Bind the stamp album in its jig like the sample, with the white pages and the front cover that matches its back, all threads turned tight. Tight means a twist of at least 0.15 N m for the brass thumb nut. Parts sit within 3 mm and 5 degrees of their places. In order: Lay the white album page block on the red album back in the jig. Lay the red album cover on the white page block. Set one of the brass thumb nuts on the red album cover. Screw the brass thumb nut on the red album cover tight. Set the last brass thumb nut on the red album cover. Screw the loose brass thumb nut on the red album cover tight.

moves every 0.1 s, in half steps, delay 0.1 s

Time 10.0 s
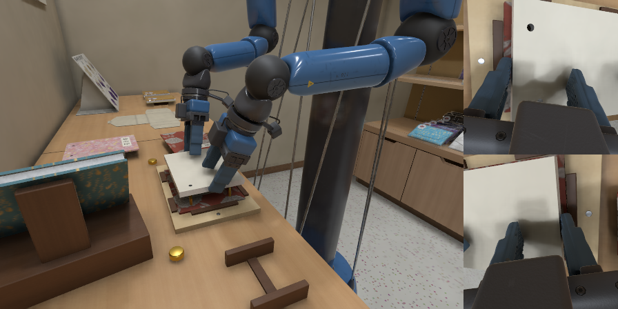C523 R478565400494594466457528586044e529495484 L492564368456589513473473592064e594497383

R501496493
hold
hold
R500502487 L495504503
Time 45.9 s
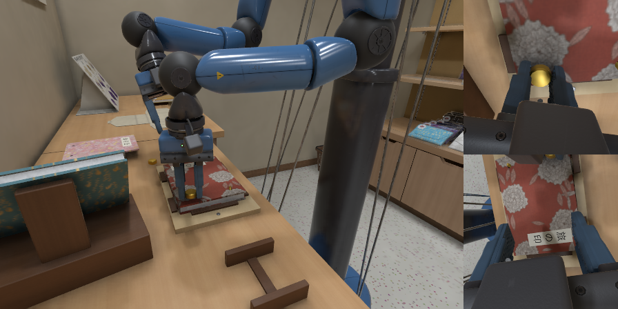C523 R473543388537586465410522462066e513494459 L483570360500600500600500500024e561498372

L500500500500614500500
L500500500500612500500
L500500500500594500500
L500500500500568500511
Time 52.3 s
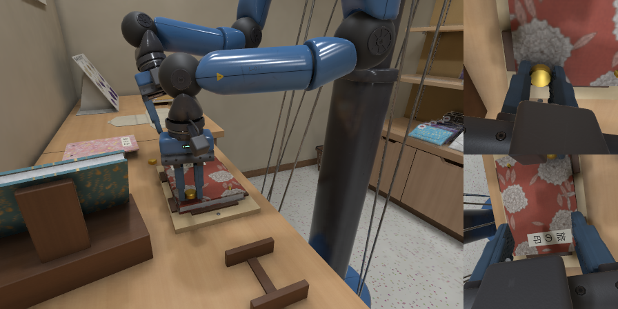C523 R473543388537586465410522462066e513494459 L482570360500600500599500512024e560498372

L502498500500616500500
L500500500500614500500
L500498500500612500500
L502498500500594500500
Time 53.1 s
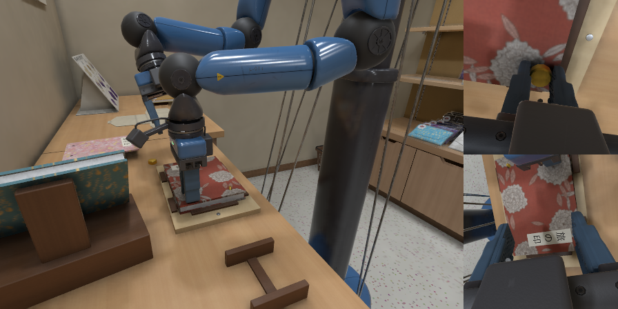C523 R473543388537586465410522462066e513494459 L482570360500600500539500408024e561498372

L502498500500424498500
L502498500500400498500
L502498500500390500500
L502498500500386500500
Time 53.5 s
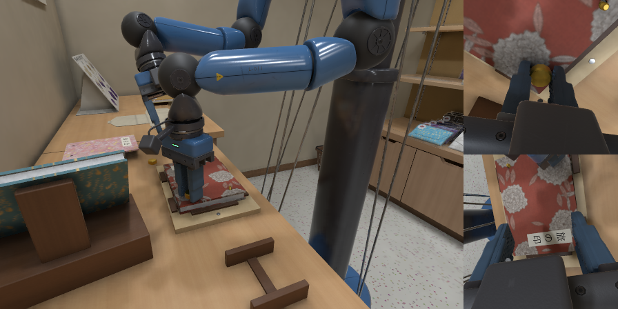C523 R473543388537586465410522462066e513494459 L483570360500600500584500446029e560498372

L500500500500384500500
L498500500498384500500
L498500500498382500500
L500500500500384500500
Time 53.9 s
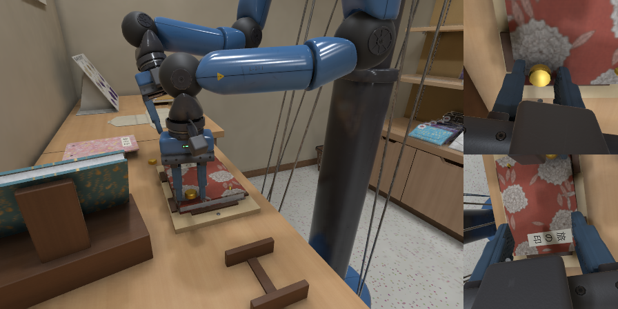C523 R473543388537586465410522462066e513494459 L483570360500600500595500530035e561498372

L500500500500384500500
L500498500500384500500
L500498500500384500500
L502500500500384500500
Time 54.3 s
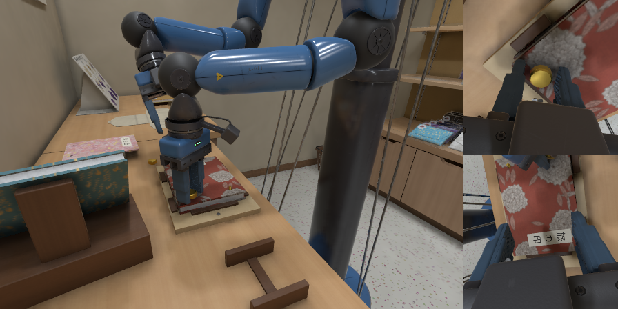C523 R473543388537586465410522462066e513494459 L482570360500600500537500593035e560498372

L502500500500384500500
L500500500500384500500
L500500500500384500500
L500500500500384500500
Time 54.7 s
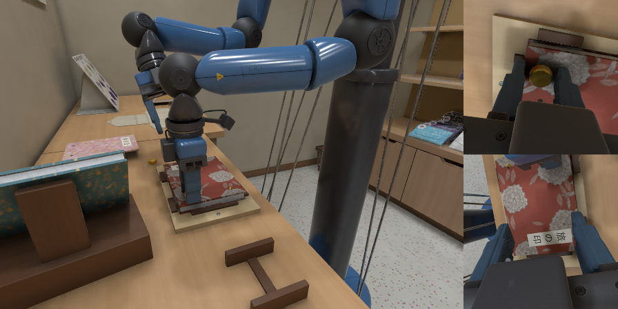C523 R473543388537586465410522462066e513494459 L483570360500600500451500587035e560498372

L500500500500384500500
L500498500500384500500
L500498500500384500500
L500500500500384500500
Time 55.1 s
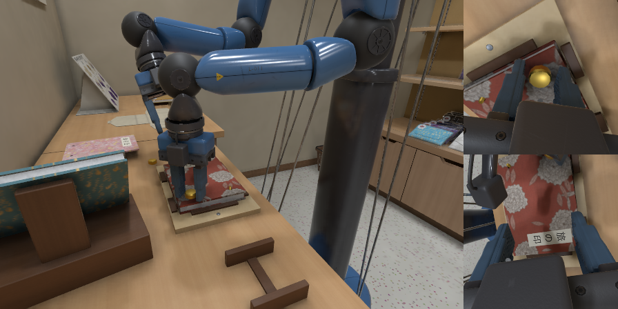C523 R473543388537586465410522462066e513494459 L483570360500600500402500517035e560498372

L500500500500384500500
L500500500498384500500
L502500500498384500500
L502498500500384500500
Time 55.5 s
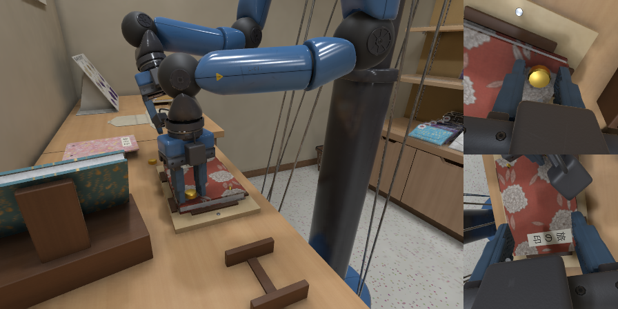C523 R473543388537586465410522462066e513494459 L483570360501600500424500435035e560498372

L500498500500388502475
L500500500500416500500
L500500500500448500500
L500500500500474500500
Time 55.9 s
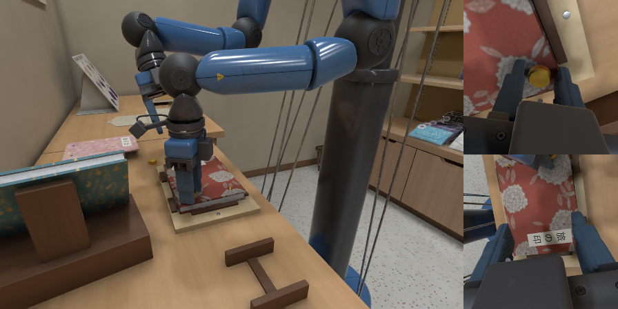C523 R473543388537586465410522462066e513494459 L483570360500600500486500401035e560498372

hold
L500500500
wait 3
L500500500500538500500
L500500500500578500500
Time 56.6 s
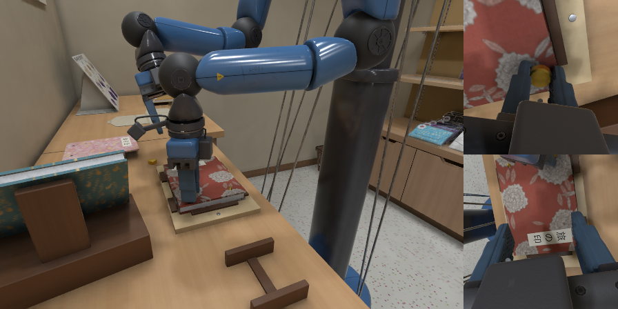C523 R473543388537586465410522462066e513494459 L483570360500600500493500400024e560498372

L500500500500600500500
L500500500500608500500
L500500500500614500500
L500500500500614500500
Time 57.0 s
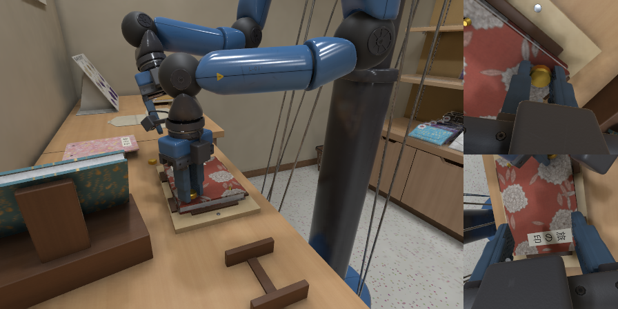C523 R473543388537586465410522462066e513494459 L483570360500600500430500428024e560498372

L500500500500614500500
L500500500500616500500
L500500500500616500500
L500500500500614500500
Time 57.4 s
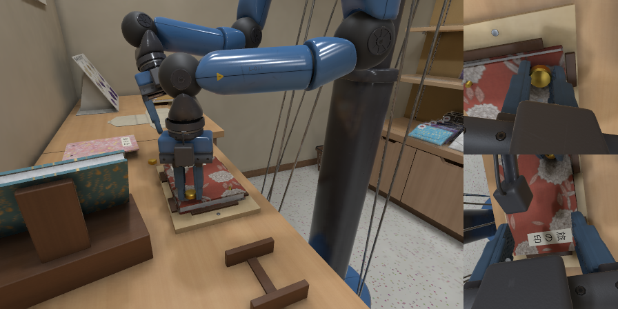C523 R473543388537586465410522462066e513494459 L483570360500600500400500508024e560498372

L500500500500614500500
L500500500500614500500
L502500500500614500500
L502500500500614500500
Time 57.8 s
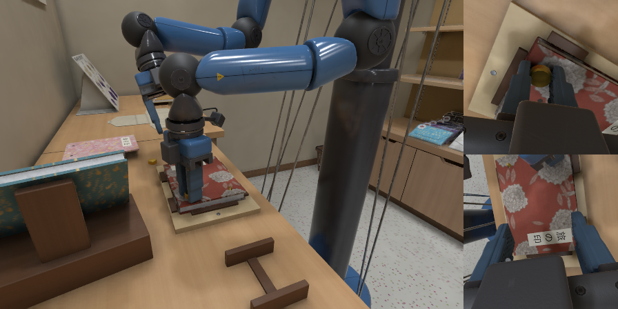C523 R473543388537586465410522462066e513494459 L482570360500600500442500581024e560498372

L500500500500616498500
L500500500500616498500
L500500500500614500500
L500500500500614500500
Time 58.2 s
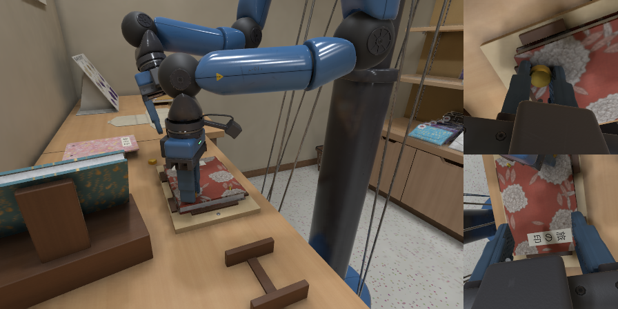C523 R473543388537586465410522462066e513494459 L483570360500600500525500597024e560498372

L500500500500614500500
L500500500500616500500
L500500500500616500500
L500500500500614500500
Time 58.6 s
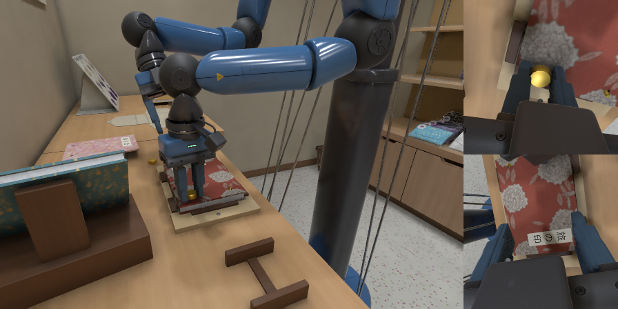C523 R473543388537586465410522462066e513494459 L483570360500600500590500543024e560498372

L500500500500614500500
L500500500500614498500
L500500500500616498500
L500500500500612500500
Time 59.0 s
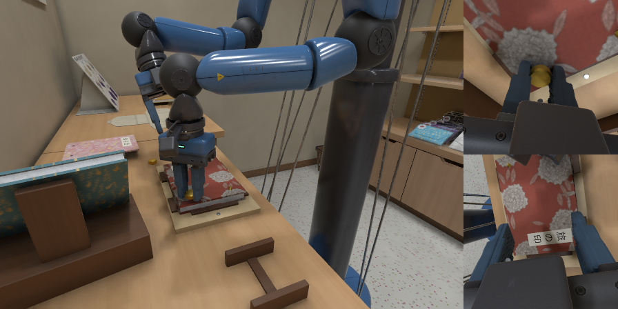C523 R473543388537586465410522462066e513494459 L483570360500600500591500458024e560498372

L500500500500592500500
L500500500500568500511
L500500500500538500500
L500500500500504500500
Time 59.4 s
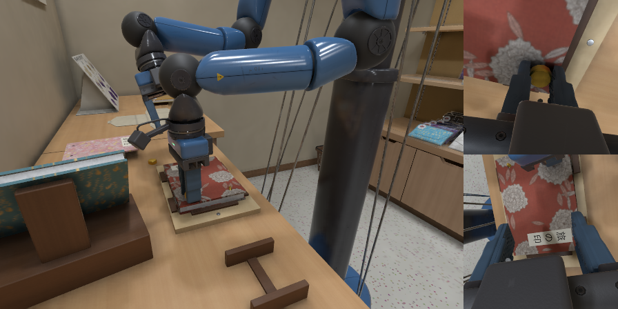C523 R473543388537586465410522462066e513494459 L483570360500600500543500410024e561498372

L500500500500462500500
L500498500500424500500
L500498500500400500500
L500500500500390500500
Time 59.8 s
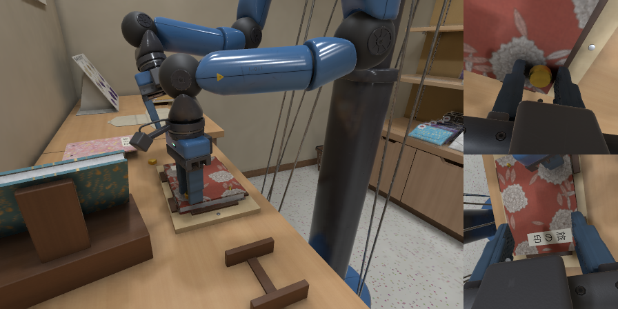C523 R473543388537586465410522462066e513494459 L483570360500600500563500423035e560498372

L500500500500386500500
L500500500500384500500
L500500500500384500500
L500500500500384500500
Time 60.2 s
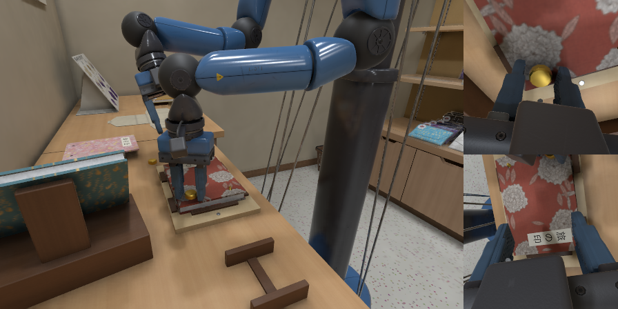C523 R473543388537586465410522462066e513494459 L483570360500600500600500498035e560498372

L502500500500384500500
L502498500500384500500
L500498500500384500500
L500500500500384500500
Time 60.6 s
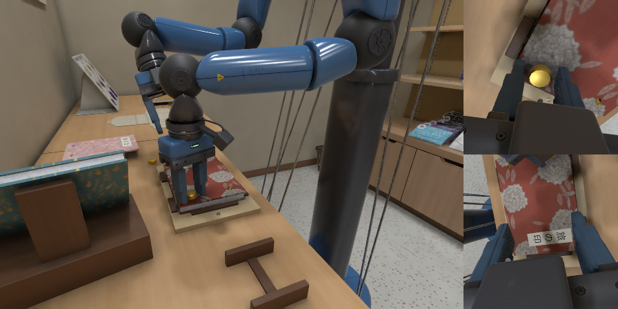C523 R473543388537586465410522462066e513494459 L483570360500600500565500576035e561498372

L500500500500384500500
L500500500500384500500
L500500500500382500500
L500500500500384500500
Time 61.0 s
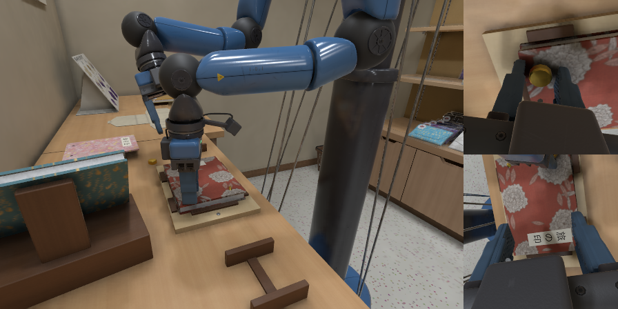C523 R473543388537586465410522462066e513494459 L483570360500600500483500598035e561498372

L500498502500384500500
L500498502500384500500
L500500500500384500500
L500500500500384500500
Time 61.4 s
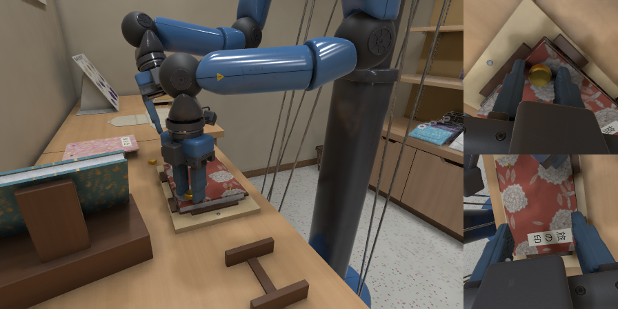C523 R473543388537586465410522462066e513494459 L483570360500600500413500549035e560498372

L500500500500384500500
L500500500500384500500
L500500500500384500500
L500498500500384500500
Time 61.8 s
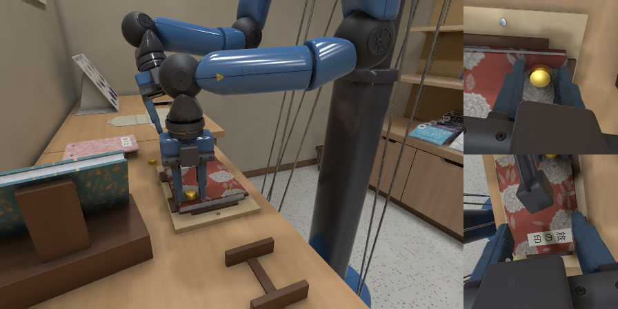C523 R473543388537586465410522462066e513494459 L482570360500600500407500463035e560498372

L502498500500384500500
L502500500500388500475
L500500500500416500500
L500500500500448500500
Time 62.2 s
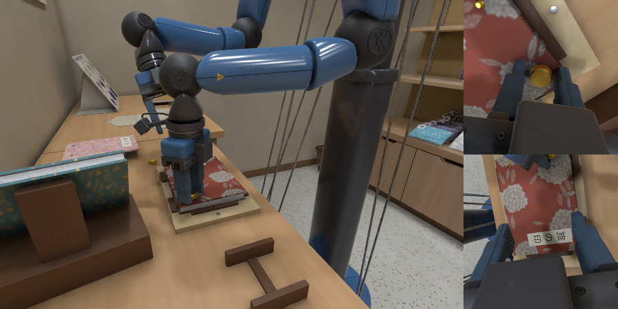C523 R473543388537586465410522462066e513494459 L483570360500600500469500405035e560498372

L500500500500474500500
hold
hold
hold
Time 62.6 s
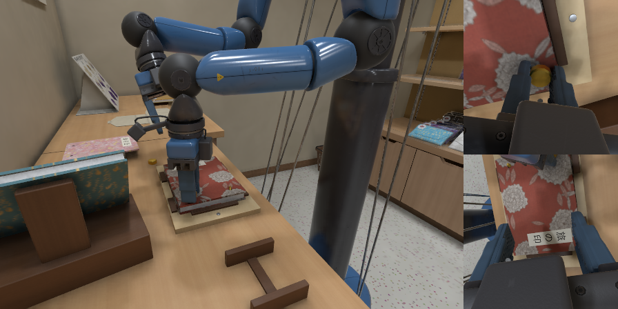C523 R473543388537586465410522462066e513494459 L483570360500600500493500400024e560498372

hold
L500500500500538500500
L500500500500578500500
L500500500500600500500
L500500500500608500500
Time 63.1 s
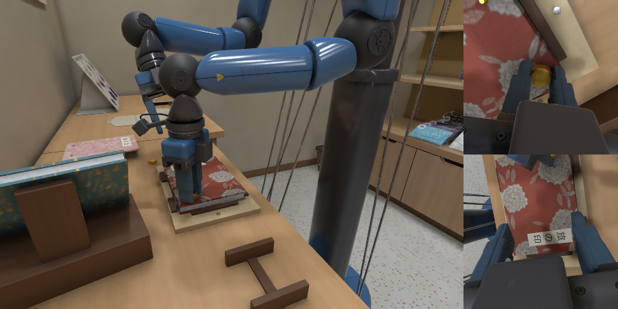C523 R473543388537586465410522462066e513494459 L483570360500600500456500410024e560498372

L500500500500614500500
L500500500500614500500
L500500500500614500500
L500500500500614500500
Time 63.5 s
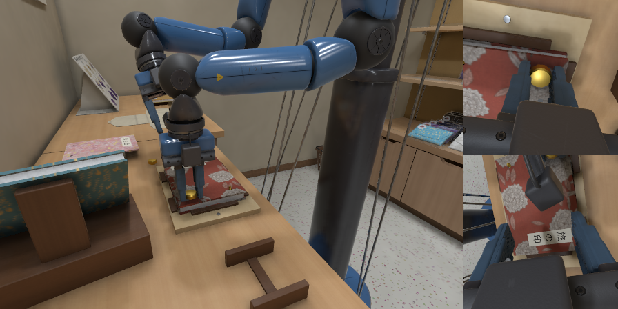C523 R473543388537586465410522462066e513494459 L483570360500600500403500475024e560498372

L500500500500616500500
L500500500500616500500
L500500500500614500500
L500500500500614500500
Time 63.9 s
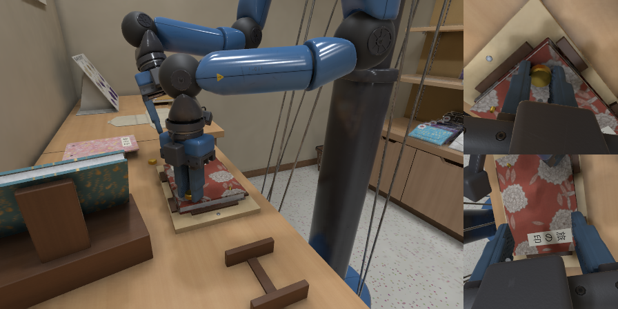C523 R473543388537586465410522462066e513494459 L483570360500600500419500558024e560498372

L500500500500614500500
L500500500500616500500
L500500500500616500500
L500500500500614500500
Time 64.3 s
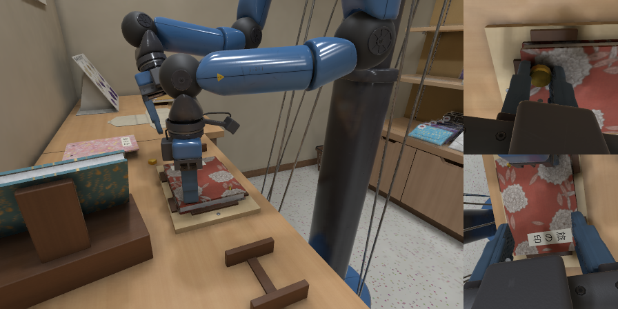C523 R473543388537586465410522462066e513494459 L483571360500600500493500600024e561498372

L500500500500614498500
L500500500500614498500
L500500500500614500500
L500500500502616500500
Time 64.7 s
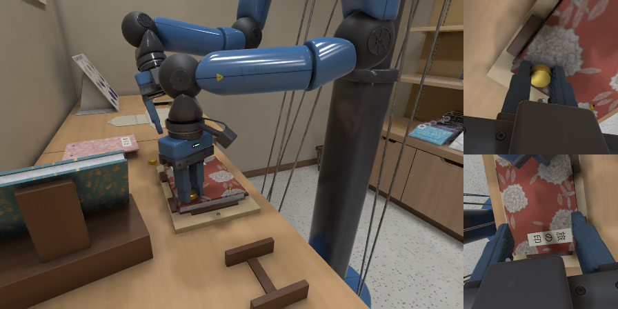C523 R473543388537586465410522462066e513494459 L483571360500600500571500570024e560498372

L500500500502616500500
L500500500500614500500
L500500500500614500500
L500500500500616500500
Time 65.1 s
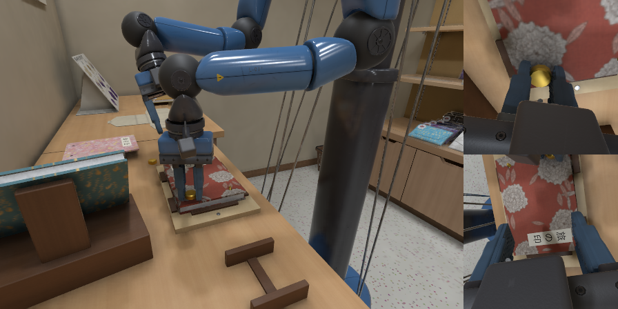C523 R473543388537586465410522462066e513494459 L483571360500600500599500490024e560498372

L500500500500616500500
L500500500500610500500
L500500500500592500500
L500500500500570500511
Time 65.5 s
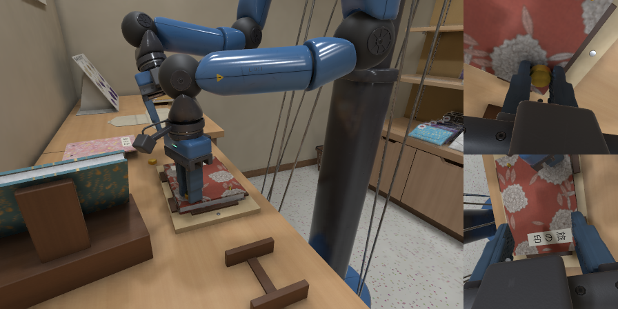C523 R473543388537586465410522462066e513494459 L483571360500600500559500419024e560498372

L500500500500538500500
L500500500500504500500
L500500500500464500500
L500500500500430500500
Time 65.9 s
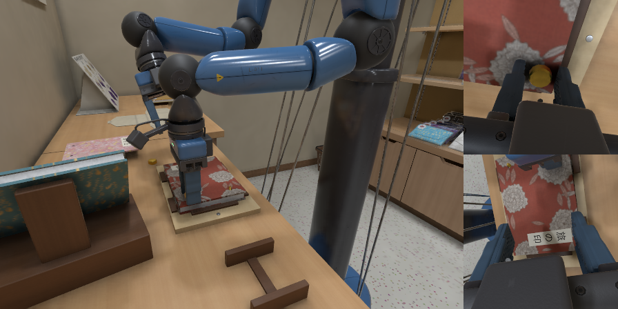C523 R473543388537586465410522462066e513494459 L483571360500600500543500410035e560498372

L500498500500408500500
L500498500500396500500
L502500500500392500500
L502500500500392500500
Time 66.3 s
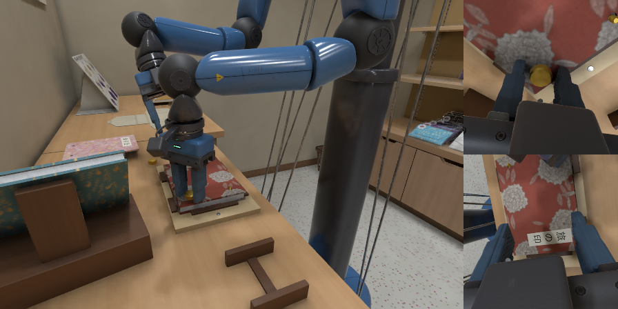C523 R473543388537586465410522462066e513494459 L482571360500600500592500460035e560498372

L500500500500392500500
L500500500500392500500
L500500500500392500500
L500498500500392500500
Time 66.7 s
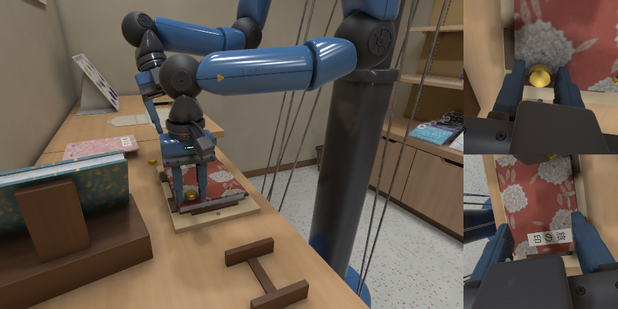C523 R473543388537586465410522462066e513494459 L483571360500600500592500540035e560498372

L500498500500392500500
L500500500500392500500
L500500500500392500500
L500500500500392500500
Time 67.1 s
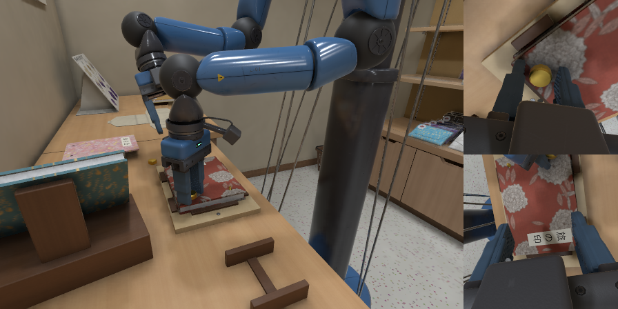C523 R473543388537586465410522462066e513494459 L483571360500600500533500595035e561498372

L500500500500392498500
L500500500500392498500
L500498500500392500500
L502498502500390500500
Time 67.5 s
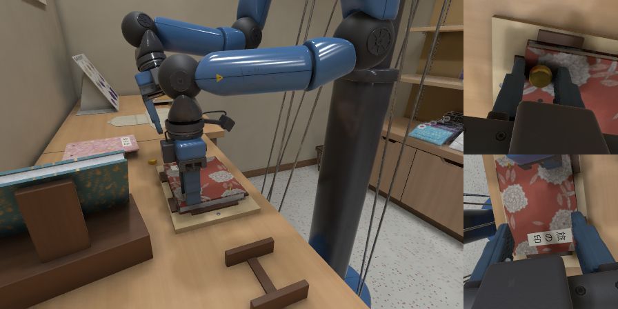C523 R473543388537586465410522462066e513494459 L482571360500600500453500588035e560498372

L502500502500392500500
L500500500500392500500
L500500500500392500500
L500500500498396500475
